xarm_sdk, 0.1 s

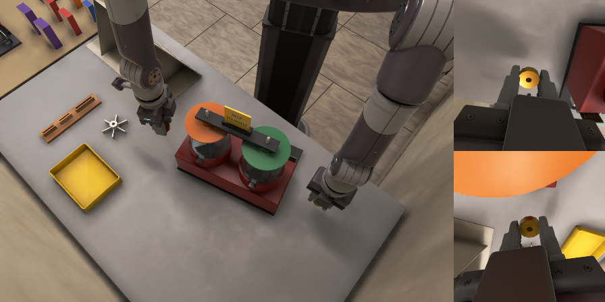R 401 -281 960, -1 1 -100, 100 5 -1, 30. L 467 162 892, 0 0 -100, -34 -94 0, 30. Base. Camera 756 -5 1667, -42 -12 -90, -27 96 0
right.set_servo_cartesian([400.7, -281.2, 960.4, -179.2, -0.5, 92.7])
right.set_gripper_position(273)
left.set_servo_cartesian([466.5, 161.9, 892.0, 179.7, 0.2, -19.7])
left.set_gripper_position(273)
base.move(0.0, 0.0, 0.0)

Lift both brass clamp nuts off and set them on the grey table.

right.set_servo_cartesian([400.1, -295.2, 921.5, -179.4, -0.1, 83.5])
right.set_gripper_position(192)
left.set_servo_cartesian([467.7, 170.3, 849.1, 180.1, -0.2, -26.0])
left.set_gripper_position(192)
base.move(-0.1, 0.0, 0.0)
